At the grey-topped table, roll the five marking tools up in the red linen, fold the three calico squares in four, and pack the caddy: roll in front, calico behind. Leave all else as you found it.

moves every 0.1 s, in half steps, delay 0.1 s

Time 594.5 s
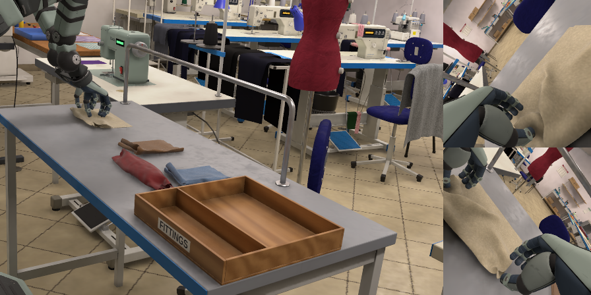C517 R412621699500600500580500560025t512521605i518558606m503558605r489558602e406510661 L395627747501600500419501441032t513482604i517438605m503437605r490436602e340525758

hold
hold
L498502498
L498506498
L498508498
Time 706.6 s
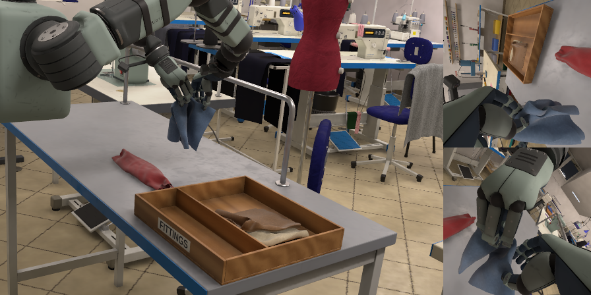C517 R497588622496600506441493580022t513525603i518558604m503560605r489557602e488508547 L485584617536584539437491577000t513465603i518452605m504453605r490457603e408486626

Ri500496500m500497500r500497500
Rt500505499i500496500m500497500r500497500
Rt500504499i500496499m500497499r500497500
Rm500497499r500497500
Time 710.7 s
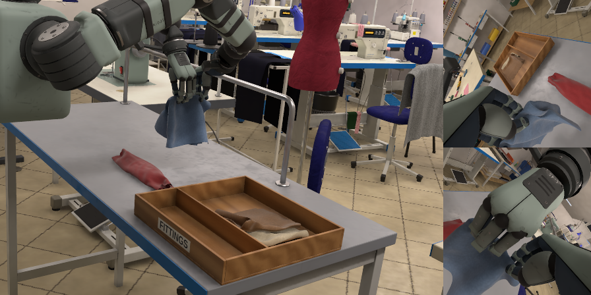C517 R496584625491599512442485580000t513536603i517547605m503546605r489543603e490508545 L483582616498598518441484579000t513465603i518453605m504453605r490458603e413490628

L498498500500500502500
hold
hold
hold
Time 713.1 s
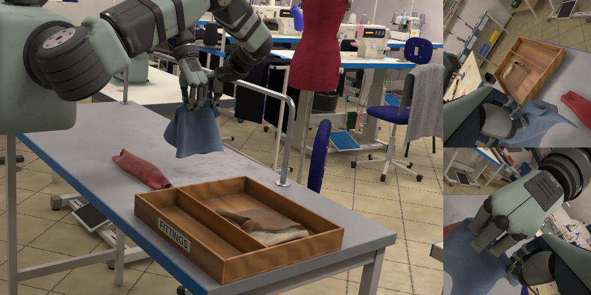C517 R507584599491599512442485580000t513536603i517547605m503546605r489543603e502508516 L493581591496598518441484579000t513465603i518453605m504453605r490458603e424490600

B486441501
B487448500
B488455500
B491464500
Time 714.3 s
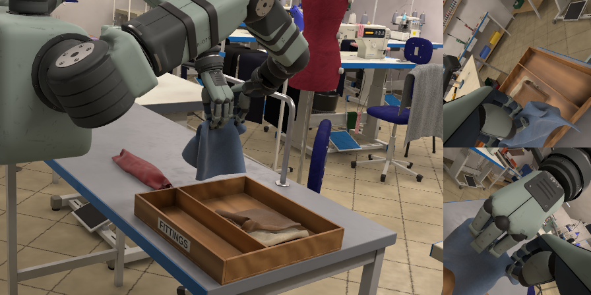C517 R519584569491599512441485580000t513536603i517547605m503546605r489542603e513508488 L506581560496598517441484579000t513465603i518453605m504453605r490458603e436490572

hold
hold
hold
hold
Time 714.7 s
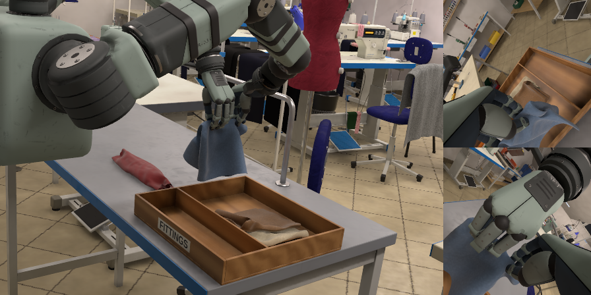C517 R519584569491599512442485580000t513536603i517547605m503546605r489542603e513508488 L506581560496598517441484579000t513465603i518453605m504453605r490458603e436490572

hold
hold
hold
hold
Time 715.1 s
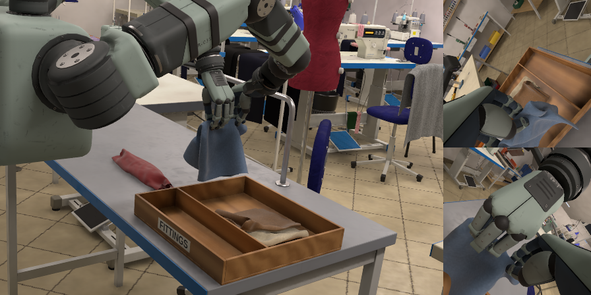C517 R519584569491599512441485580000t513536603i517547605m503546605r489542603e513508488 L506581560496598518441484579000t513465603i518453605m504453605r490458603e436490572

hold
hold
hold
hold
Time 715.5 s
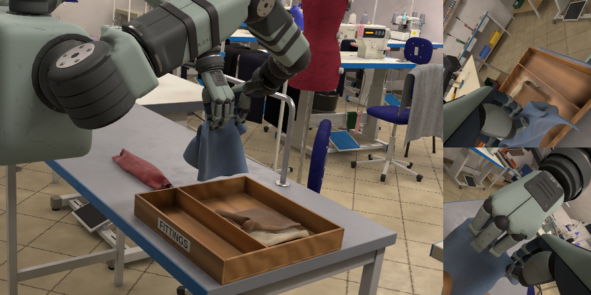C517 R519584569491599512441485580000t513536603i517547605m503546605r489542603e513508488 L506581560496598518441484579000t513465603i518453605m504453605r490458603e436490572

hold
hold
R498502496 L498502498
R500506496502500500500 L500506496
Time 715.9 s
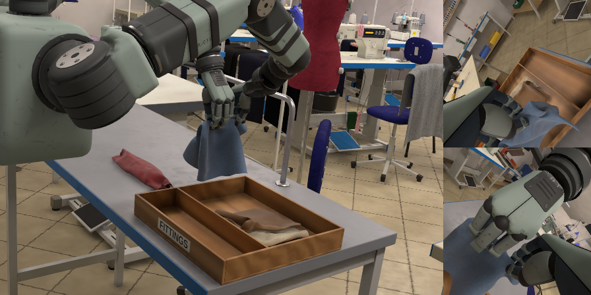C517 R519584569491599512441485580000t513536603i517547605m503546605r489542603e514508488 L506582560496598518441484579000t513465603i518453605m504453605r490458603e436491572

R503512494 L501512494502500502500
R503516492502500502500 L503516492504500502500
R503522490504500502500 L503522490504500502500
R505526490504500502500 L503526490504500502500
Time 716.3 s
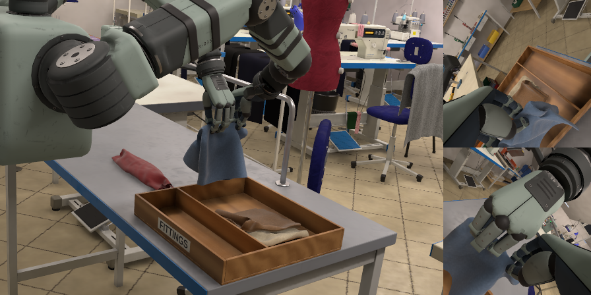C517 R520587568490599514442483579000t513536603i517547605m503546605r489542603e515510488 L507585559495598519441482579000t513465603i518453605m504453605r490458603e439492571

R505526490504500502500 L503528490504500502500
R503528492504502504500 L503528492504500504500
R503528494506502505500 L501528494504500504500
R503528494506500503500 L501528494506500503500
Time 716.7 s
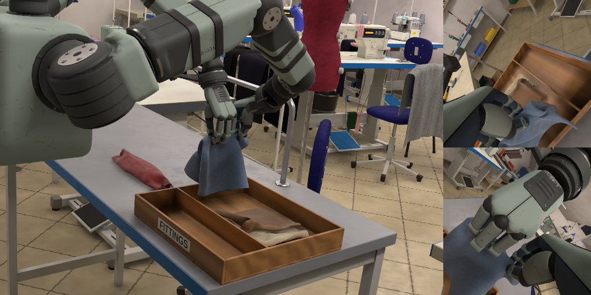C517 R521593566487598517443479579000t513536603i517547605m503546605r489542603e518515487 L508591557492597522441478578000t513465603i518453605m504453605r490458603e443495569

R501526494506500503500 L501528494506500503500
R501528494508500505500 L501528494506500505500
R503528492508500505500 L503528492508498505500
R505526488508500505500 L505528488508498505500
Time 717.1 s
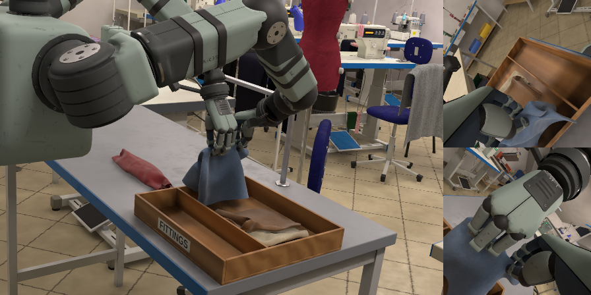C517 R522599565484596521443474578000t513536603i517548605m503546605r489542603e521521487 L508597557489596526442473577000t513465603i518453605m504453605r490458603e448498566

R510522483508500505500 L508522483508500505500
R512516479506500505500 L512516479508500505500
R514512477506500505500 L512512477506500505500
R514510477 L512510477504500502500
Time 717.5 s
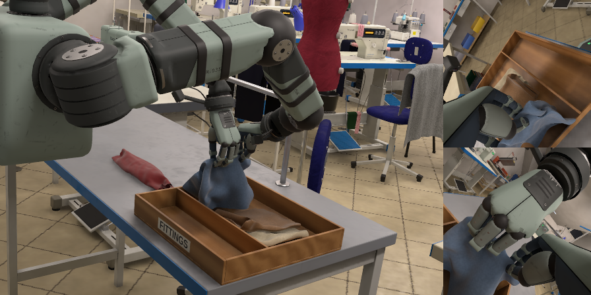C517 R524604562481595526445468577000t513536603i517548605m503546605r489542603e524526484 L511602553486594531443466575000t513465603i518453605m504453605r490458603e453501561

R514508477504500502500 L514508477
R512508475 L514508477502500502500
R512510475502498502500 L512510477504500502500
R514510477 L512510477
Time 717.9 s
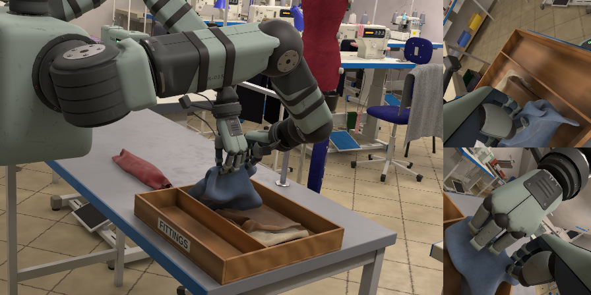C517 R528606557479594528445465576000t513536603i517548605m503546605r489542603e527529480 L514604549484593533443464574000t513465603i518453605m504453605r490458603e457503557

R514510477502500500500 L514510477502498500500
R514512477 L512512477
R512514479502500500500 L512512479
R512514479 L512514479500500500500e516526498
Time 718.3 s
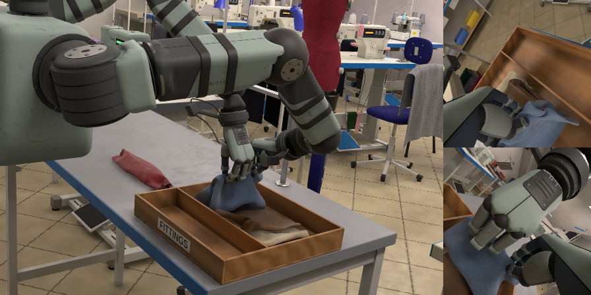C517 R531609552479593529445464575000t513536603i517548605m503546605r489542603e529532477 L518607544483592534443462573000t513465603i518453605m504453605r490457603e460507553

R510514481 L512516481e516530506
R510516481 L510516483e514528501
R512516481 L510516483e515526493
R512516481 L510516479e515528493
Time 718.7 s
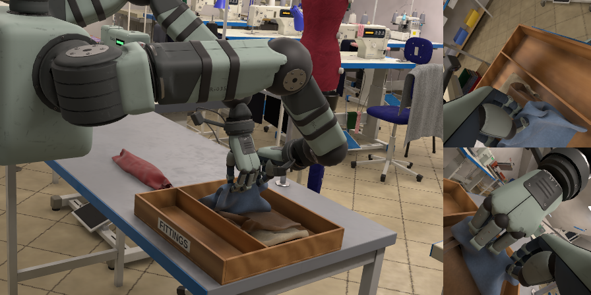C517 R534613548478593530445463575000t513536603i517548605m503546605r489542603e530535475 L521610540483592534443462573000t513465603i518453605m504453605r490457603e463512553

R510516481 L510516479e514530497
R510516481 L510518483e514532497
R512516481 L512516483e515532495
R510516483498500500500 L510516483e512532499
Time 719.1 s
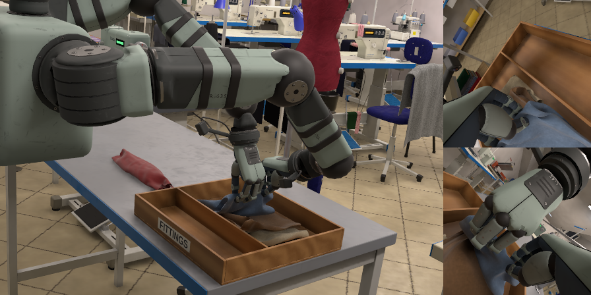C517 R538616544478593530445463575000t513536603i517548605m503546605r489542603e531539472 L524614535483592534443462573000t513465603i518453605m504453605r490457603e465517552

R508516485 L508516483498502498500
R505514486496500498500 L505516486496500498500
R503512488 L505512490496500498500
R503508492498500498500 L503508492
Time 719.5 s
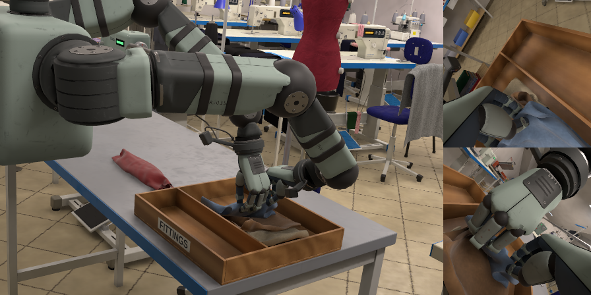C517 R540620540479594528445465576000t513536603i517548605m503546605r489542602e531542471 L526618532484593533443464574000t513465603i518453605m504453605r490457603e467522552

R503506494498500498500 L501506494498500498500
R501504494 L501504494
L498502498
hold
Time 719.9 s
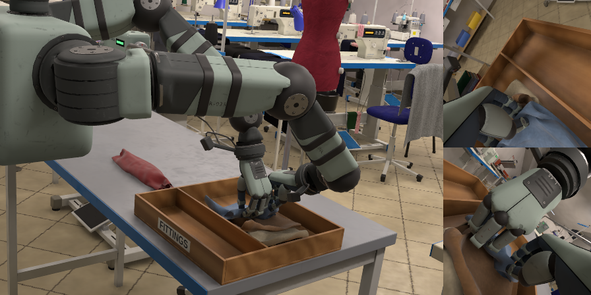C517 R541622539480594527444466576000t513536603i517548605m503546605r489542602e532543471 L527620531485594532443465574000t513465603i518453605m504453605r490457603e468523551

hold
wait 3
R496496502
L496498502
hold
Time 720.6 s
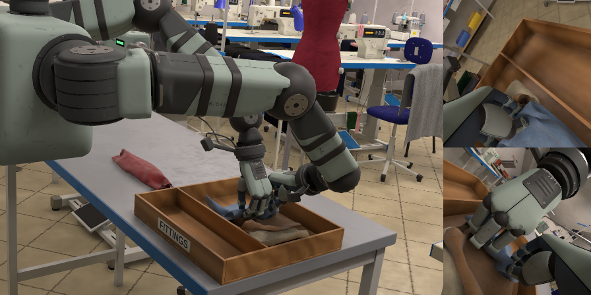C517 R541622539480594527444466576000t513536603i517548605m503546605r489542602e532543471 L527620531485594532443465574000t513465603i518453605m504453605r490457603e468523551

hold
hold
R496498498498500498500t501506498 L498498500498500498500
R498496498494502495500t500501500i500497499m501500500r500503500 L498496498494500495500
R498496498493500493500t500495501i500501500m500503500r500507500 L498496498493500493500t500496499i500504499m500501500r500498500
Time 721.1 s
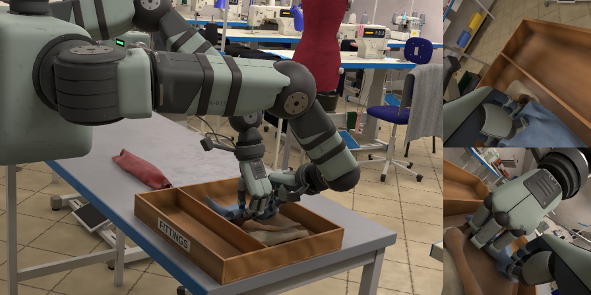C517 R541622539481595526444468577000t513535603i517548605m503546605r489543602e531541472 L527619530486594530442467575000t513465603i518453605m504453605r490457603e467523553

R496496498491500493500t500494501 L498496498491500493500t500501500i500501500m499499500r500495500
R496494498489500491500t500490501i500505500m500506500r500508500 L500496496489502493500t499509501i500495500m499494500r500490500
R498494496487500491500t500496501i500502500m500501501r500502500 L500494496487502491500t499505501i500498500m500498500r500494499
R498492496487500491500t500495500i500504500m500504500r500504500 L501492494487502489500t499508501i500494500m500495500r500494500
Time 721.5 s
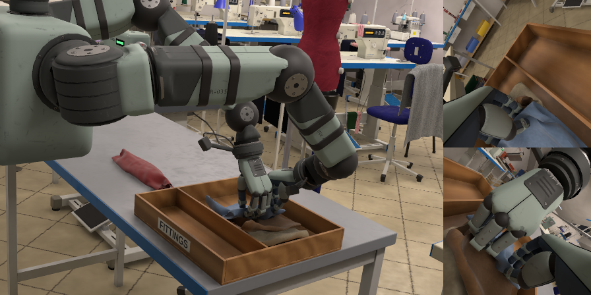C517 R541621538487598518443478579011t513528604i517551605m503551605r489551602e530535475 L528619529492597523442477578008t513471604i518450605m503449605r490450602e466523557

R498490496485500490500t500499500i500502500m500501500r500502500 L500488496487500489500t500503500i500498500m500499500r500498500
R498484496485500489500t500496500i500505500m500505500r500505500 L500484496485500489500t500505500i500495500m500495500r500495500
R498480498485500489500t500499500i500501500m500501500r500501500 L498482498485502490500t500501500i500499500m500499500r500498500
R496476502487500491500t500496500i500504500m500504500r500504500 L496478502487502491500t500504500i500496500m500496500r500496500
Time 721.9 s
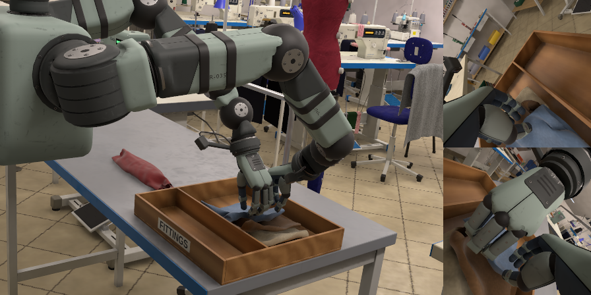C517 R542618537495600507442491581017t513525604i517554605m503554605r489554602e527526479 L529616528500599512441490580016t512475604i518446605m503446605r490446602e464523563

R494474503491500493500t500499500i500501500m500501500r500501500 L496474504489500493500t500502500i500498500m500499500r500498500
R494474503491500493500t500495500i500504500m500504500r500505500 L496472504491500493500t500505500i500495500m500495500r500495500
R494474503493500493500i500503500m500504500 L496474504493500493500
R494484501494500495500m500503500 L496484504m500497500
